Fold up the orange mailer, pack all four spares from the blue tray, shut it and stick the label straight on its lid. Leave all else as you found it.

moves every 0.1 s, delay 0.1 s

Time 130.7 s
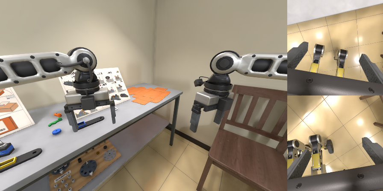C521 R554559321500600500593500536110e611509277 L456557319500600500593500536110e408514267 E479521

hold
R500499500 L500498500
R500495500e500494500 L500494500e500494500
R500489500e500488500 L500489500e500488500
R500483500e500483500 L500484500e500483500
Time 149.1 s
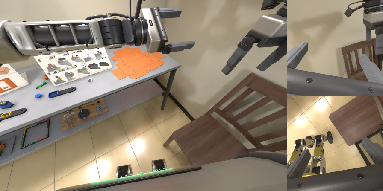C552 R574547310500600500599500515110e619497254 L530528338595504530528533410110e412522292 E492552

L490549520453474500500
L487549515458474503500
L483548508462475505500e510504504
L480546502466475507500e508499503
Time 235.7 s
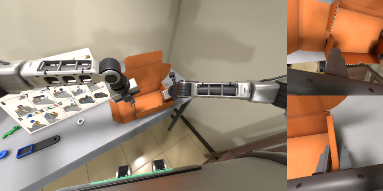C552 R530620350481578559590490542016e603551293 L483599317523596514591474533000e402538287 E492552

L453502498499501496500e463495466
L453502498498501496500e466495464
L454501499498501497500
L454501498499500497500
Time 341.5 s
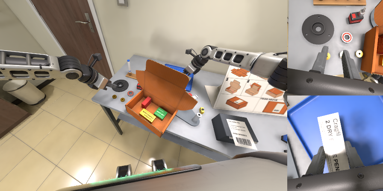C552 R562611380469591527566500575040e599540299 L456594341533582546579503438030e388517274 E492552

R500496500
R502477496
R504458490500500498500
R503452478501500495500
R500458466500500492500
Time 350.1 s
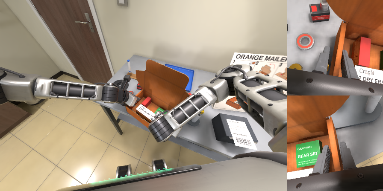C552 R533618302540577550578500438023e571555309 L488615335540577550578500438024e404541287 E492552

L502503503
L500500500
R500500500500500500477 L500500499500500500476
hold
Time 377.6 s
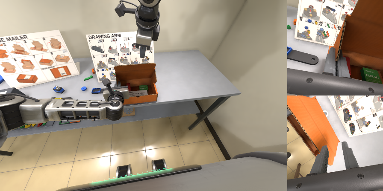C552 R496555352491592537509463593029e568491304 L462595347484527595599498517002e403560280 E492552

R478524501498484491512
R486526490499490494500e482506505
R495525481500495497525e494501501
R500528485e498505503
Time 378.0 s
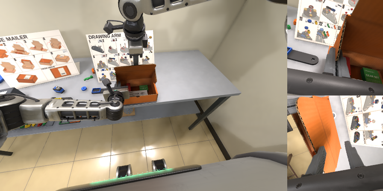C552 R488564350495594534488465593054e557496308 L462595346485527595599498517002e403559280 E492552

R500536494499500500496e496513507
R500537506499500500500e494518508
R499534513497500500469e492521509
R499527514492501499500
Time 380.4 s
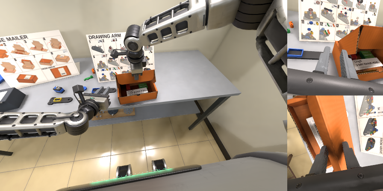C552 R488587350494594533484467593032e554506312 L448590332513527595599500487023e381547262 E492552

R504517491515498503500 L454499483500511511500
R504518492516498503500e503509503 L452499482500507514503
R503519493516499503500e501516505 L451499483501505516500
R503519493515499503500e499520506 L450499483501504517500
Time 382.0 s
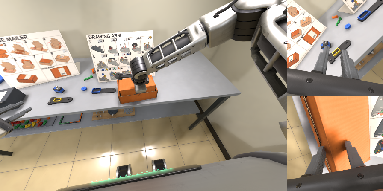C552 R490601341491592539480460589042e556513314 L370588303514539591558571461026e374520199 E492552

R500507500486500497503 L450499482502504517500e499488510
R500506500486500497500 L450499483502504517500
R500507501486500497500 L450499483501504516500
R500508501487500497500 L450499482501503516500e497502510
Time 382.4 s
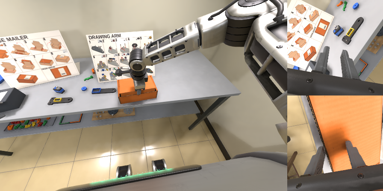C552 R490603341496598520479480596045e555516315 L349588295510540591536584460026e373514203 E492552

R500507502487500497505 L450499482501503517500
R500506502487500497500 L450498482501504517500
R500506501487500497500 L451498483501504516500
R500505501491500498500 L466499488501502511500
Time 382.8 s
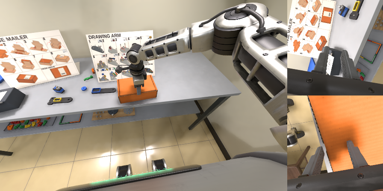C552 R490605341500600500478500598050e552522315 L327586287506540591513590459026e372516208 E492552

R500502501
R503486499500501500500 L498500500
R508467497500503500490e513477498
R520463492500508500500e526471496
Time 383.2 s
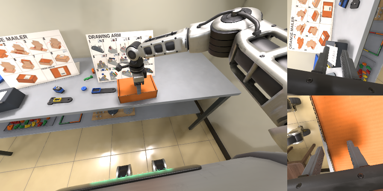C552 R491602341501600495479505598049e551524315 L321586284504540592506591460026e371520210 E492552

R532473486500513499491e536476494
R541482483500515499500e543480491
R542484482500516500500e544482488
R529489487500511500500
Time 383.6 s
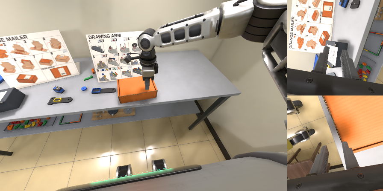C552 R504591335500600495497505600030e565513313 L321586285504540592506591460026e371520210 E492552

hold
hold
R500501500
hold
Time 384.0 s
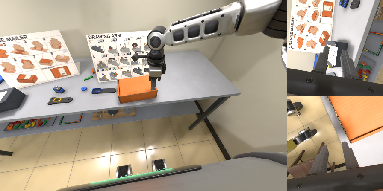C552 R509589333500600495504505600030e573510310 L321587285504540592506591460026e371520210 E492552

B506500504
B519500512
B534501521
R499502502 L499502501 B547501529
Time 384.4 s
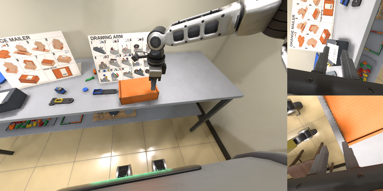C552 R509588333500600495504505600030e574510309 L321586285504540592506591460026e371520210 E492552

B555502534
B559502536
R499500501 B558502536
B552501533
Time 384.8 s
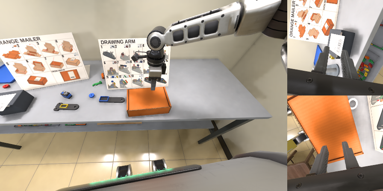C552 R509589333500600495504505600030e575510306 L321586284504540592506591460026e371520208 E492552

B542501527
B528501518
R501499498 L501499500 B513500508
R501499498
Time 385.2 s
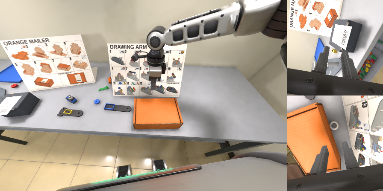C552 R509589333500600495504505600030e573510309 L321587284504540591506591460026e371520209 E492552

hold
hold
hold
hold
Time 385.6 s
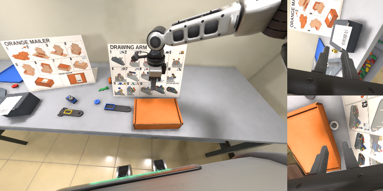C552 R509589333500600495504505600030e573510311 L321586285504540592506591460026e371520210 E492552

hold
L502513510500500500506
L504527521
L505533526
L503529526
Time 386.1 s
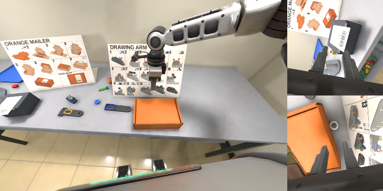C552 R509589333500600495504505600030e573510311 L322592289504540592506591460032e370525212 E492552

L503524526
L502518526500500500488
L501513522
L501509517
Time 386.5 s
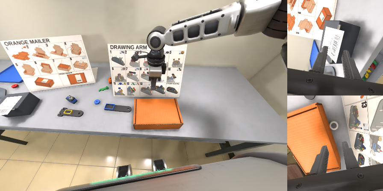C552 R509589333500600495504505600030e573510310 L323603300504540592506591460019e369536219 E492552

L500505510
hold
L500499500
hold
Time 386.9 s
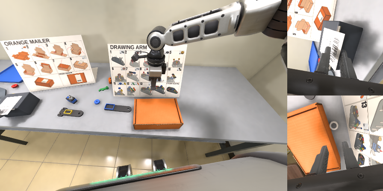C552 R509589333500600495504505600030e573510310 L324605305504540592506591460020e370540222 E492552

L500500500500500500480
hold
L500500500
hold
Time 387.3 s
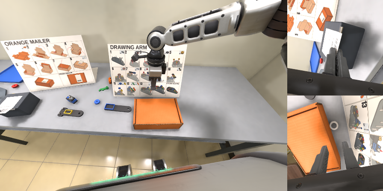C552 R509589333500600495504505600030e572510311 L323603305504538592506592461000e369539222 E492552

L501503499501500500500
L501495499507500501500
L501486499512501502500
L500478499515500502500
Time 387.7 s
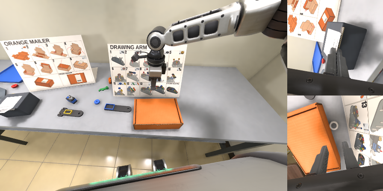C552 R510589333500600495504505600030e573510310 L324603305504534594505594466000e370540221 E492552

L500477499515500502500
L500478500515500502500
L499483500512500502500
hold
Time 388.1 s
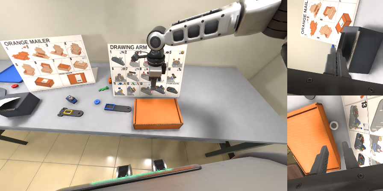C552 R509589333500600495504505600030e573510310 L324593305503512599502599488000e370541221 E492552

L500498500502500500500
hold
hold
B496500500
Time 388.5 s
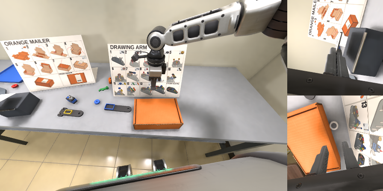C552 R509589333500600495504505600030e573510310 L324591305503507600501600493000e370541221 E492552

B485500500
B470500500
B456500500
B446500500
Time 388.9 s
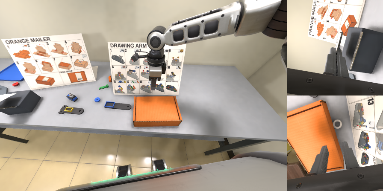C552 R510589333500600495504505600030e573510310 L324591304503507600501600493000e370541221 E492552

B442500500
B444500500
B452500500
B464500500
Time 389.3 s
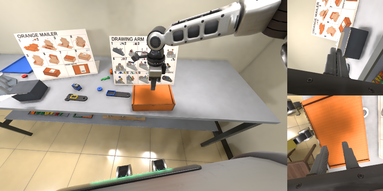C552 R509589333500600495504505600030e573510311 L323591305503507600501600493000e370541222 E492552

B479500500
hold
hold
hold
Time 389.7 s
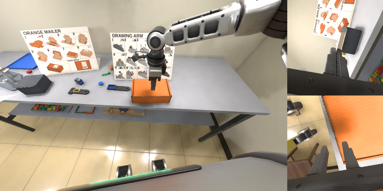C552 R509589333500600495504505600030e573510311 L323591305503507600501600493000e370541222 E492552

hold
hold
hold
hold
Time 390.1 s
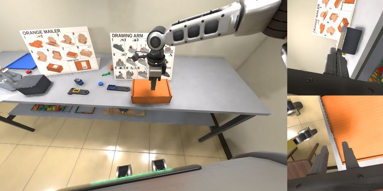C552 R509589333500600495504505600030e573510311 L324591305503507600501600493000e370541221 E492552

R504500506501508501500 L523500504
R509501512502515502500 L546500508500501500500
R512501515503518502500 L557500509
R511501515503518502500 L556500509500501500500
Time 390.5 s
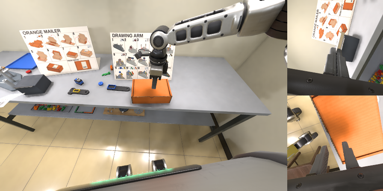C552 R512589336498600497518503598030e575510310 L336591307503507600501600493000e369536218 E492552

R510500515503519502500 L555501510
R511500515503519502500e506497497 L555500510500502500500
R511501515503518501500 L556500510
R511501515503518501500 L555500509
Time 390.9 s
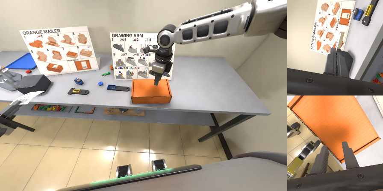C552 R516589343495600503544500590030e578510309 L359591311505507600501600493000e369530216 E492552

R511500515503518502500 L555500509500502500500
R511500515503518502500 L556500510
R511501515503518502500 L556500510
R511501515503518502500 L555500510500501500500
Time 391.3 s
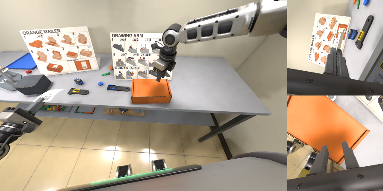C552 R521589349494599508567498575030e581510308 L383591316506507600501600493000e369531216 E492552

R511501514503518502500 L555500510500502501500
R511501514503518502500e501497499 L555501510
R511501515503518502500 L555501509500501500500
R511500515503518502500 L555500509500501500500
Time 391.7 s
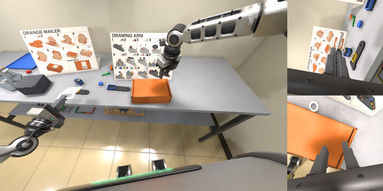C552 R526590355494599514584497554030e583510307 L407592320508507599501600493000e370540220 E492552

R512501515502519501500 L555500510500502500500e509534521
R511501514502519502500e502505500 L555500510e512536524
R511501514503518502500e505508500 L555500510e516538526
R512500515503518502500e504507500 L556500509500501500500e520539526
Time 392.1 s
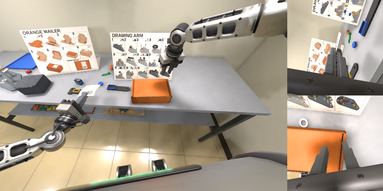C552 R530590362496598519596499529030e584511307 L431591324509507599501600493000e373554228 E492552

R512500515503518501500 L556500509e525539528
R511501513503517501500 L555501509500502501500
R506500508502510501500 L555501510
R502500503 L555500510500501500500
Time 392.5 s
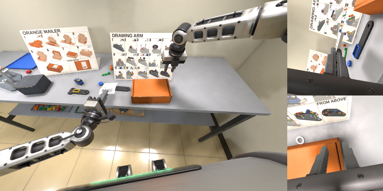C552 R535591367499597524600500504030e584513307 L454592328511507599500600493000e384571240 E492552

L555500509e540529528
R500500500500500500500 L555500509500501500500e542524528
L555500509500502500500e545521526
L555500510e547518523
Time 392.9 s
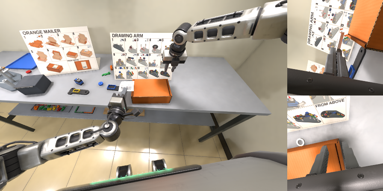C552 R535590368499597524600500503030e584513307 L478592333512507599500600493000e401584252 E492552

L555501509e549514520
L555501509500501500500e550510518
L553502509500502500500e548507515
L548505508e544504512
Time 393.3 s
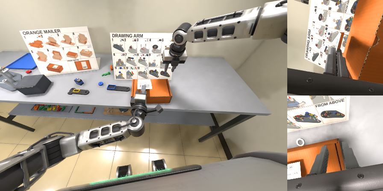C552 R535591368499597524600500503030e584513307 L501592337514506599500600494000e422590262 E492552

L531513505498501500500
L514520502497501500500
L503524500492500500500
L500520500487500500500
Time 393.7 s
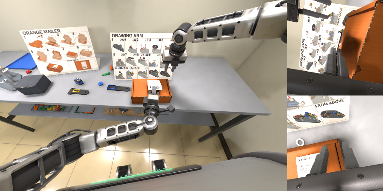C552 R535590368499597524600500503030e584513307 L513598339515510598500600490000e435592264 E492552

L500511500490500500500
L499504500
hold
hold
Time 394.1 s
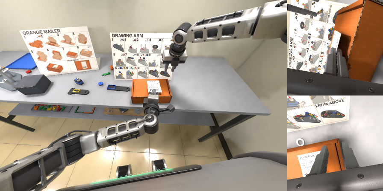C552 R535590368499597524600500503030e584513307 L513602339514520597500598479000e436592264 E492552

R480509497 L500500500
R460517495
R450521493
R454521493e463508513
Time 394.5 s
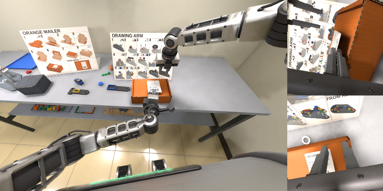C552 R525595366499597524600500503030e579515310 L513602339514520597500598479000e436592264 E492552

R467522493
R481521494
R493516496
R498509499
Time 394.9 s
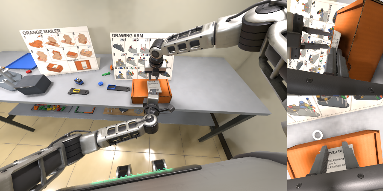C552 R512604363499597524600500503030e567519314 L513602339514520597500598479000e436592264 E492552

R500505500
R500506500
hold
L500500500500500500510
